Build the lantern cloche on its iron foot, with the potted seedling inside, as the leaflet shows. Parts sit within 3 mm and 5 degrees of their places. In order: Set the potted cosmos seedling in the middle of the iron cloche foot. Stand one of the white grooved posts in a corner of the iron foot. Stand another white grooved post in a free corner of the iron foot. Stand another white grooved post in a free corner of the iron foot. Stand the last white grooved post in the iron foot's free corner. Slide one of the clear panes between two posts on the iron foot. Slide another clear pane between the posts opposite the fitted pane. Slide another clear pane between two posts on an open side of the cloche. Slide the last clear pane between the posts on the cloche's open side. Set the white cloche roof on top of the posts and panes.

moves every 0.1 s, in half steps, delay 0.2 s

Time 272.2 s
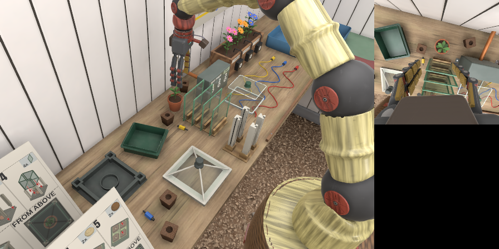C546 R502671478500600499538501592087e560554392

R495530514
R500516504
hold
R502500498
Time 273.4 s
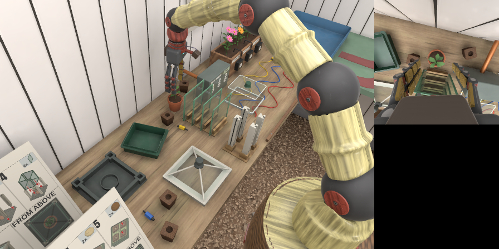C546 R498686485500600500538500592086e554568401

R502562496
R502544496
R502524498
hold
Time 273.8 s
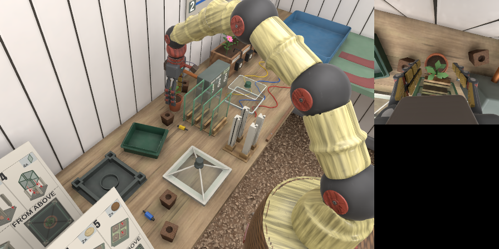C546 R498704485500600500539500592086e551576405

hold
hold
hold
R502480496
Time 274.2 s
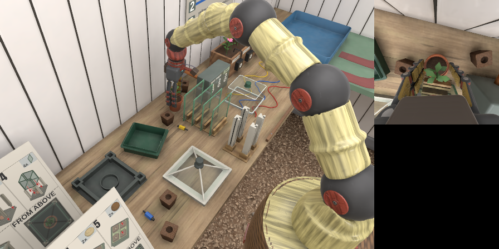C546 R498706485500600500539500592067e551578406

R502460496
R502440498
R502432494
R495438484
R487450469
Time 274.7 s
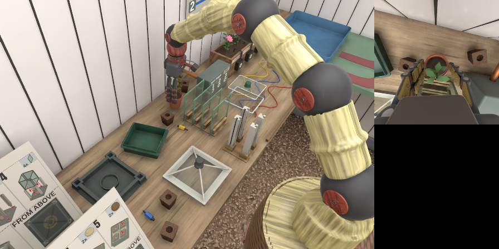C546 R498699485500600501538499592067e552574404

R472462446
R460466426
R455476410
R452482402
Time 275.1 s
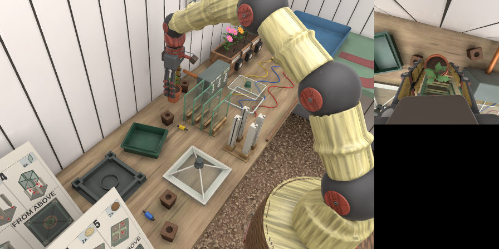C546 R495688479500600501539499592067e552566398

R452488402
R452492402
R452496402
R450496402
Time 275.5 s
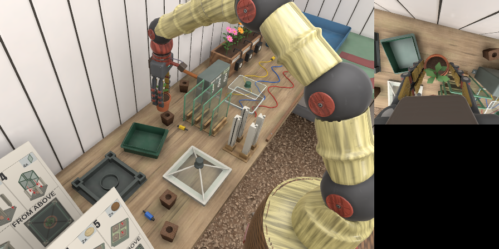C546 R486684462500600501539499592067e549558387

R450496402
R450498402
R450498402
R450500402
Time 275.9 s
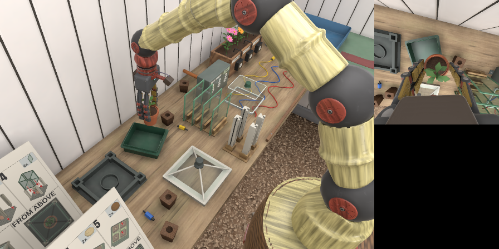C546 R475684442500600501539499592067e544554376

R450498404
R450500402
R450502402
R450504404
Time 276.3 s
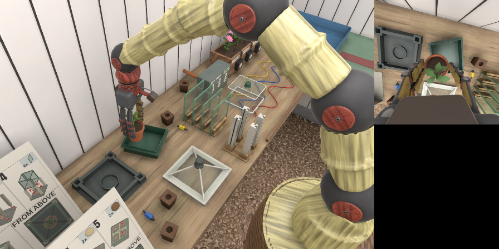C546 R462684419500600501539499592067e540552366

R449508408
R453514412
R460524424498500502500
R471530441
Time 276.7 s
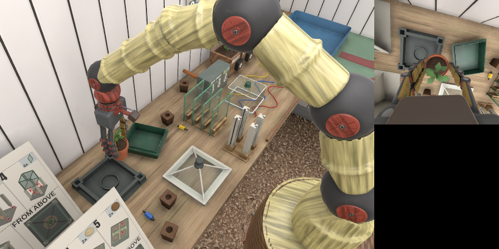C546 R451685398501600501539498592067e534553357

R483530464
R493524485
R502514496
hold
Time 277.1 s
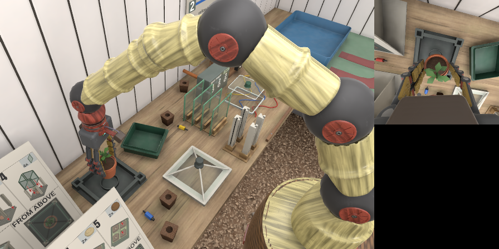C546 R443691385500600501539499592067e529556352

hold
hold
R502514502
R502530504
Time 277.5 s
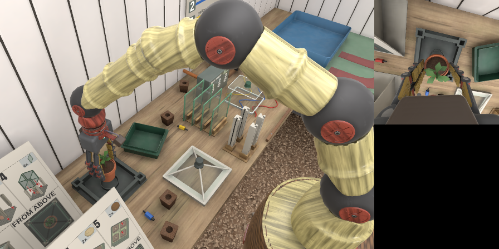C546 R443693385500600500539500592067e528557352

R502538504
R502536504
R504530502
R504522500500500502500
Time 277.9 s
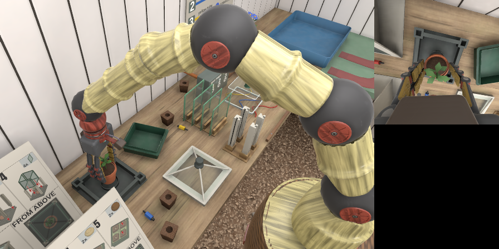C546 R443698385500600500539500592067e526560353

R504516498
R506514498
hold
hold
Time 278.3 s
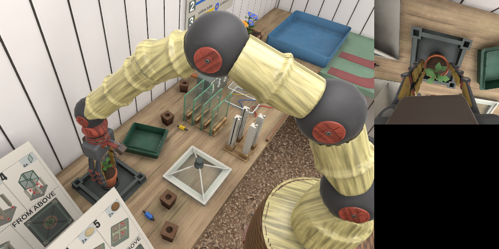C546 R443703385500600500539500592067e524563354

R502502500498500500517
hold
hold
hold
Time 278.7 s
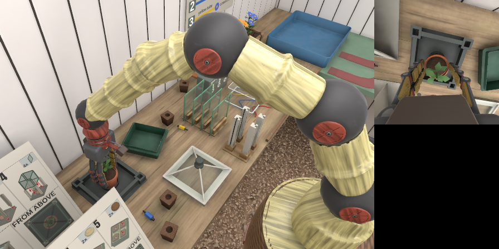C546 R443705385500600500539500592067e523563354

hold
hold
hold
hold
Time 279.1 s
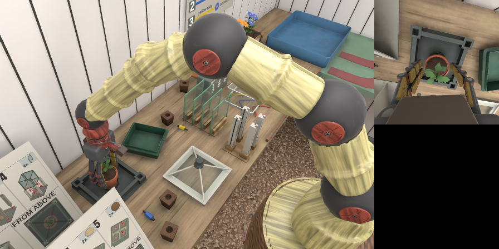C546 R443705385500600500539500592081e523564354

hold
hold
R504480500
R504460502
R502442502
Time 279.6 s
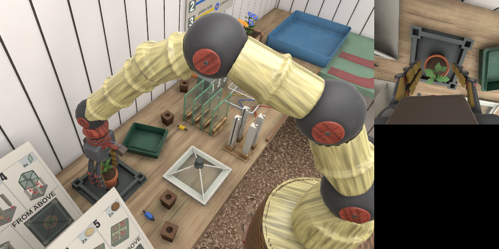C546 R443705385500600500539500592084e523563354

R504438500500500500460
R502434500500500500460
R508436501500500500460
R520440506
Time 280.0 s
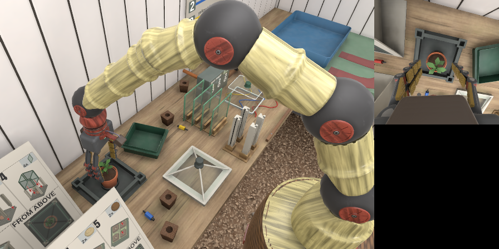C546 R443693385499600500539500592084e528558353

R539446511
R567454518500500498460
R588458525500500498466
R602466528500502500500
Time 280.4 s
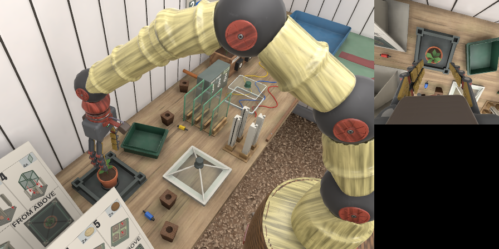C546 R448680387499600500539500592067e535550351

R608472531500504500500
R610480531500506498500
R606482531500508498500
R606484531500510498500
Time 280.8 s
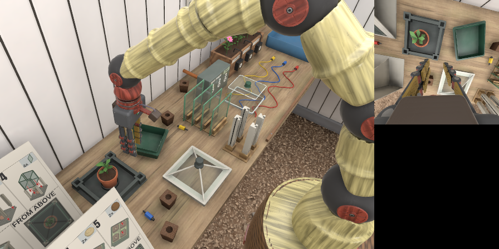C546 R470674392499600500540500592037e550540351

R608482531500510498500
R610482531500510498500
R610482529500510498500
R610482529500510496500
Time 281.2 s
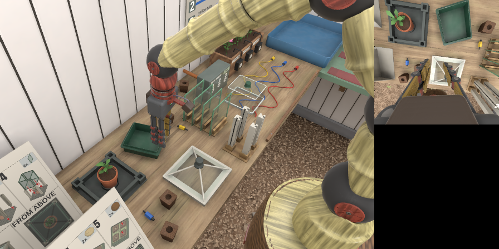C546 R492670399498600500546501589037e565534349

R610482529500510496500
R610482529500510498500
R610484531500510498500
R610484531500510498500
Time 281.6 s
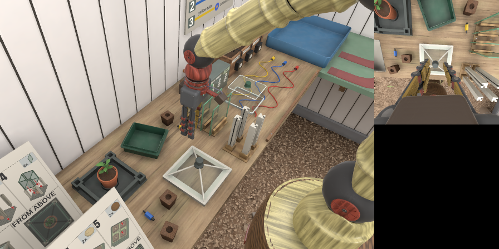C546 R515666404499600500553501585037e578529346

R610486529500510496500
R610488529500510496500
R612492529500508498500
R610500529
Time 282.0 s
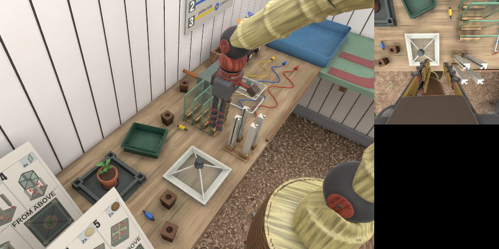C546 R535663410499600500558501581037e589527341

R606508527
R592518524
R573528518
R547532510
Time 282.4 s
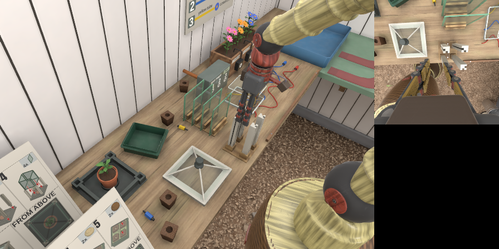C546 R559663416498600500561501579037e595526339

R526530504
R510518501
R504506498
hold
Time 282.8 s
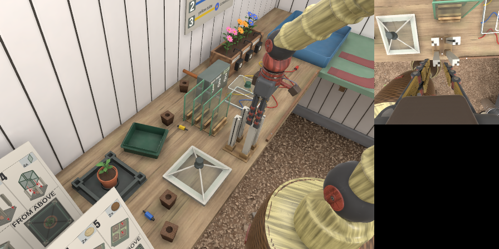C546 R568669418499600499561501579037e596527343

hold
hold
hold
R506500498
hold
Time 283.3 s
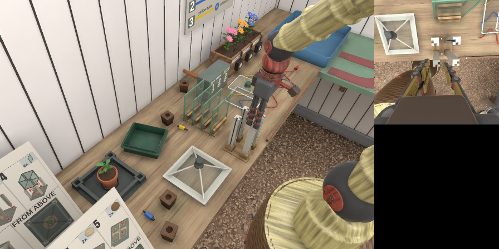C546 R568669418500600500561500579037e596527343

hold
hold
R502520496
R500540496
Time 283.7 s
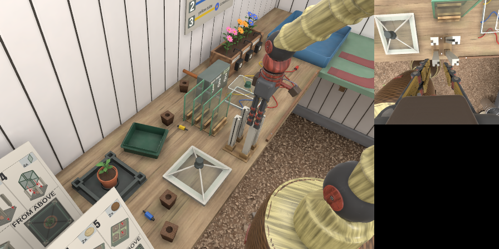C546 R568669418500600500561500579037e596527343

R500556498
R500560500500500500476
R502552498
R504536496
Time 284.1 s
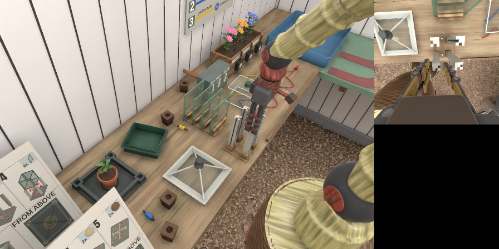C546 R568677418500600499561501579037e594529348

R504518496502500500500
hold
hold
hold
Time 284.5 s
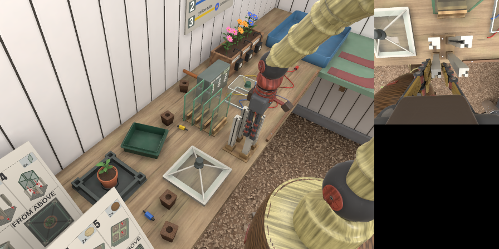C546 R567684418500600500561500579024e592532354

hold
R502482498
R502462496
R502444496500498500500
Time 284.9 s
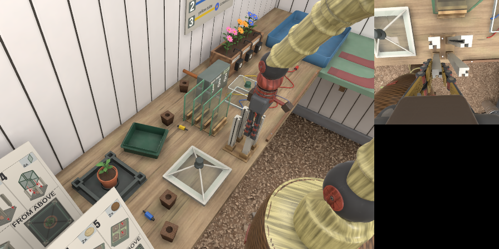C546 R568684418500600500561500579022e592532354

R498436496500496500500
R483438489500490500500
R464444479500484500500
R438452467500478500500
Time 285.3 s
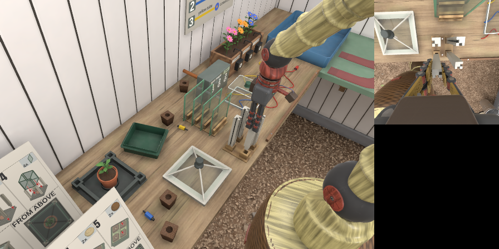C546 R567672418500600501559500581022e594528346

R421456457498472502500
R412466453498468502500
R408474450498468502500
R406482448498466502500
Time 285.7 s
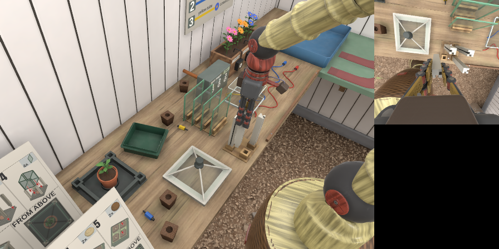C546 R555663412501600501547499588022e595526337

R406486448500464502500
R406490450500464504500
R408494448498464504500
R408498450498464502500
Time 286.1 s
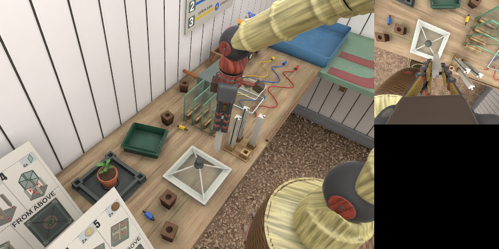C546 R532658401501600501520499598022e593525335

R408502450498462502500
R408504452498462502500
R410508452498462502500
R410510450500462504500
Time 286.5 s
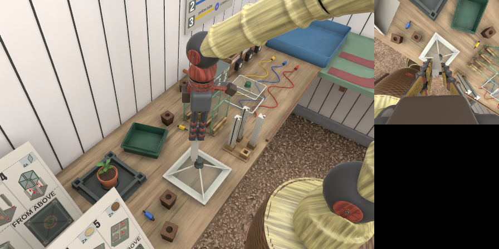C546 R512658391501600500493500600022e587526336

R410512450500462504500
R408512450500464502500
R406514452498464502500
R406516452498464502500
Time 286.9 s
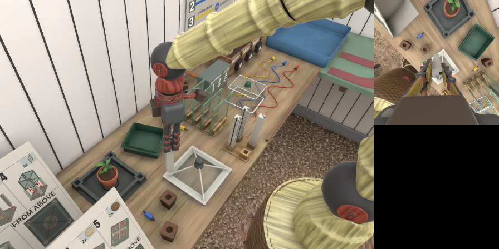C546 R493660381501600501467500594022e576528338

R406516452498464502500
R406518452500464502500
R408520452500466502500
R409526454500468502500
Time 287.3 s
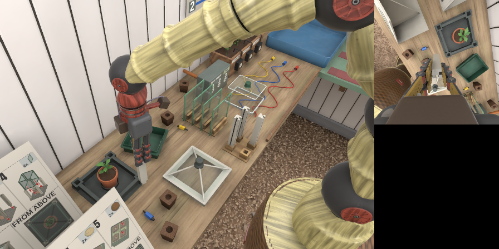C546 R472663371501600500444501583022e562532339

R415532457500470504500
R431538466498476504500
R450542476498482502500
R473538488500488502500
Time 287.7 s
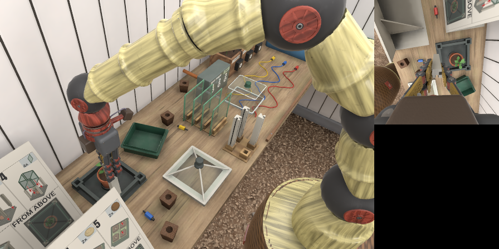C546 R453668362501600501426500568022e547539338

R490530495500492502500
R500516498
R504506500500498502500
hold
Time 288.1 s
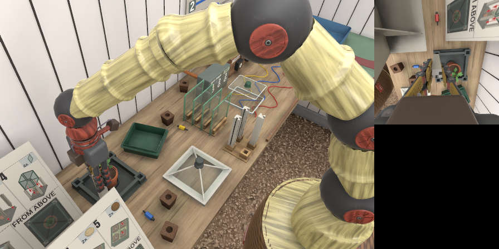C546 R447676359501600500421501561022e539544338

hold
hold
hold
R502500502
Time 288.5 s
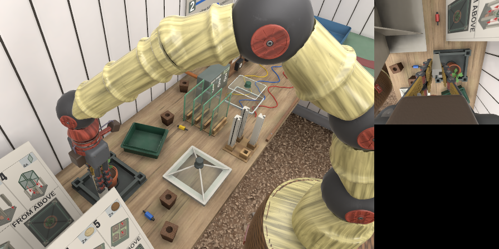C546 R447676359500600500421500561022e538545338

R502498504
R502498502
hold
hold
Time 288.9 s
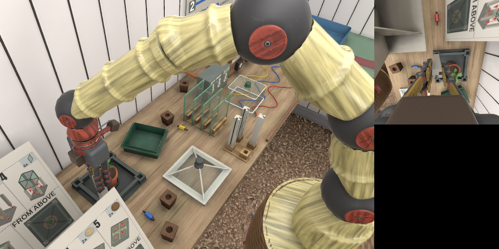C546 R447676360500600500421500561022e538545338

R504508498
R504516498500500502500
R504518500
R504514500
R504512500
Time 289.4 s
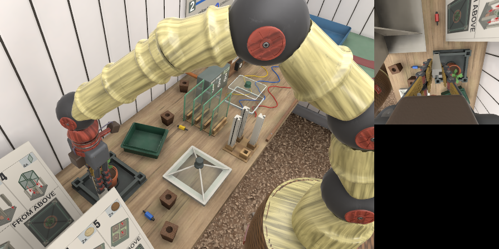C546 R447678359500600500421500561022e537545338

R504514500
R504516500
R502518500
R502516500
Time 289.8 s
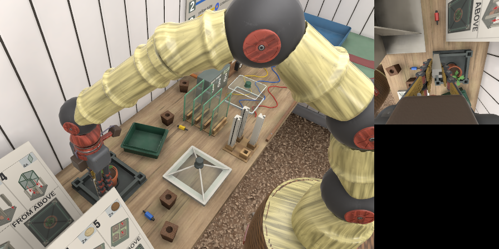C546 R447681359499600500421499561022e536547339

R504512500
hold
R504504500
hold
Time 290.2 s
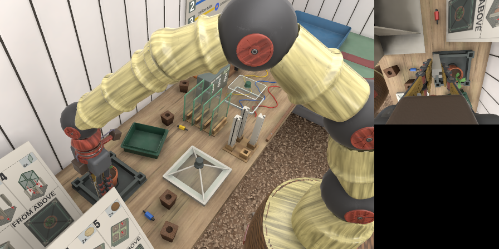C546 R447684359499600500421499561022e535548339

hold
R504504500500500500514
hold
hold
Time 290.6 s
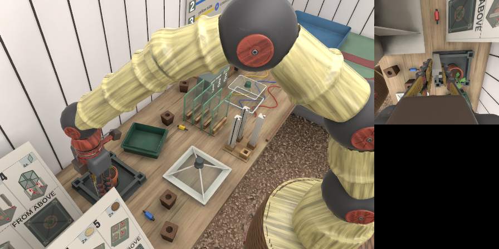C546 R447684359499600500421499561022e534548339

hold
hold
hold
hold
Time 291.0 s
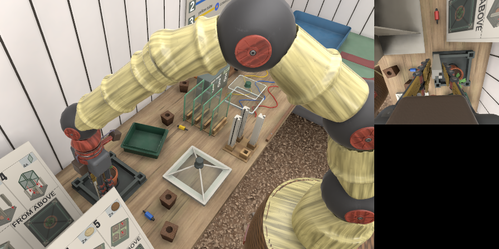C546 R446685359500600500421500561035e534549339

hold
R504500500
hold
hold
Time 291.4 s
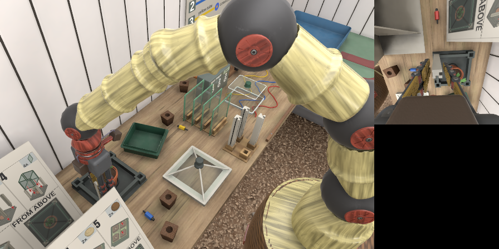C546 R447685359499600500421499561036e535548339

hold
hold
R504498500
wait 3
R504480500
R504458500
R504440500
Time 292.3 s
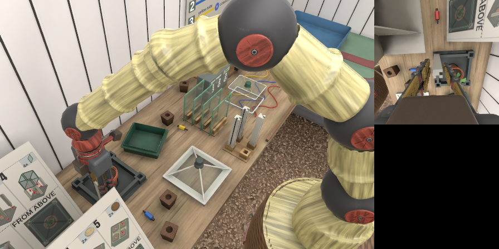C546 R447685359500600500421500561036e535548339

R506434500
R513438507
R525444516
R547456534
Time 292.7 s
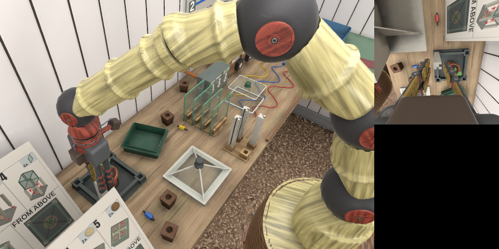C546 R447674359499600500421499561036e540544338

R568462550
R585472561
R593478564
R597486566
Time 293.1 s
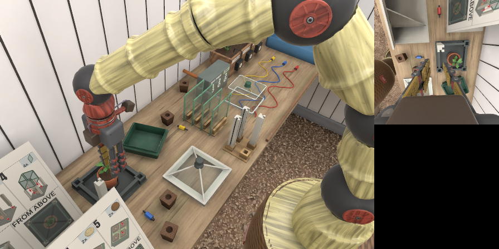C546 R458663367499600500421499561036e550537339

R597490566
R595494566
R595494568
R597494568
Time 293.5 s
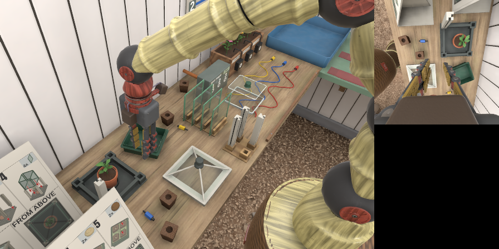C546 R478660380498600500421499561036e564532341

R599494566
R599496566
R599498566
R599498566
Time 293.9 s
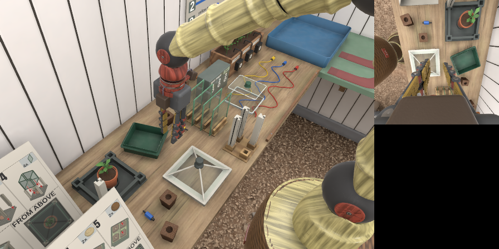C546 R498659394498600499421499561036e575529342

R597498566502500496500
R597500566
R597500566
R599502566
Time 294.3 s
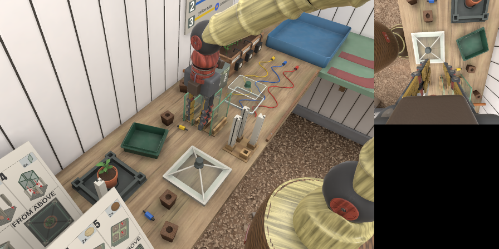C546 R516658406499600499421499561036e583527343

R599504564
R599506564
R597508566
R595514566
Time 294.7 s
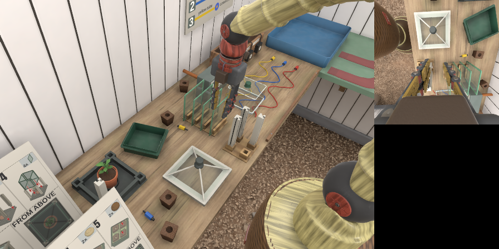C546 R536659420499600500421499561036e588527346

R593520564
R580528553
R563534541
R538536523
